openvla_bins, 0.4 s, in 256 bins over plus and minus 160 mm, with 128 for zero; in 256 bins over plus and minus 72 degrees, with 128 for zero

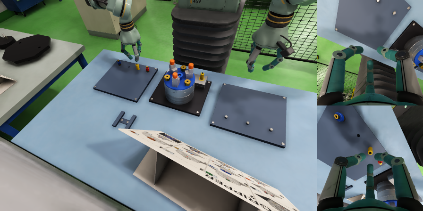R -120 -248 840, 10 60 79, 99 0 -13, 25, tips 0 -21 147, 18 11 146, -18 10 146. L 345 -143 584, 10 60 79, -82 50 -27, 39, tips 0 28 147, 24 -14 147, -24 -14 147. Base. Camera 590, -10 -60 -79

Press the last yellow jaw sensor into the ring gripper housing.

132 146 152 128 128 128 45 128 128 128 128 128 128 128 128 128 128 128 128 128 128 128 71 128 128 128 128 128 128 128 128 128 128 128 128
